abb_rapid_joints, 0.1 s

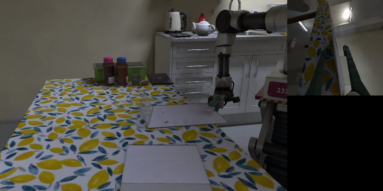R joints 122 87 6 107 52 75 -97, 105 -290 2, 99 13 -1, 1 0 100, 57. Torso joints 190. Camera 1047 22 395, -78 -53 -32, -56 83 0
MoveAbsJ [122.4,86.7,5.9,107.3,52.2,75.3,-97.1], vmax, fine, tool0;
g_MoveTo 57.2;
Set_torso [190.0];

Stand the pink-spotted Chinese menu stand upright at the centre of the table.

MoveAbsJ [122.4,86.8,6.0,107.3,52.2,75.3,-97.0], vmax, fine, tool0;
g_MoveTo 17.2;
